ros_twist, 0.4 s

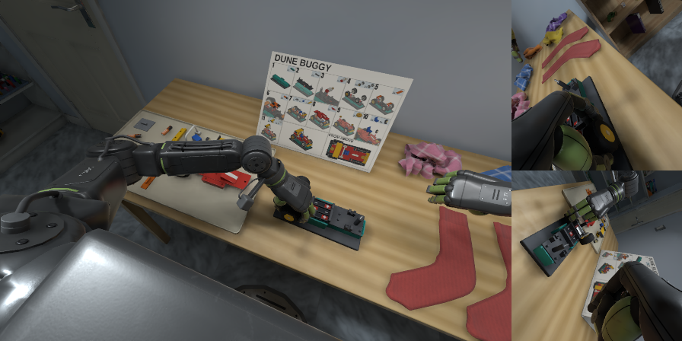R 475 -269 159, 43 17 -89, -7 99 16, 0, tips 21 44 80, 17 48 124, 6 43 75, -10 40 66, -22 39 60. L 363 35 62, 7 0 -100, 3 100 0, 43, tips 15 -18 124, 23 -76 126, 6 -76 125, -10 -43 56, -22 -42 51. Base. Head 22 55. Camera 90 26 625, 53 22 -82, 38 -93 0

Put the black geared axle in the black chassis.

right_twist: {linear: {x: 0.000, y: 0.000, z: 0.000}, angular: {x: 0.00, y: 0.00, z: 0.00}}
right_gripper: {position: 0.000}
right_thumb: {thumb_x: 0.000, thumb_y: 0.000, thumb_z: 0.000}
right_index: {index_x: 0.000, index_y: 0.000, index_z: 0.000}
right_middle: {middle_x: 0.000, middle_y: 0.000, middle_z: 0.000}
right_ring: {ring_x: 0.000, ring_y: 0.000, ring_z: 0.000}
right_little: {little_x: 0.000, little_y: 0.000, little_z: 0.000}
left_twist: {linear: {x: 0.000, y: 0.000, z: 0.000}, angular: {x: 0.00, y: 0.00, z: 0.00}}
left_gripper: {position: 0.047}
left_thumb: {thumb_x: -0.003, thumb_y: 0.043, thumb_z: 0.005}
left_index: {index_x: 0.002, index_y: -0.023, index_z: 0.001}
left_middle: {middle_x: 0.000, middle_y: -0.026, middle_z: 0.005}
left_ring: {ring_x: 0.000, ring_y: 0.000, ring_z: 0.000}
left_little: {little_x: 0.000, little_y: 0.000, little_z: 0.000}
cmd_vel: {linear: {x: 0.000, y: 0.000}, angular: {z: 0.000}}
head: {pan: 0.00, tilt: 0.00}
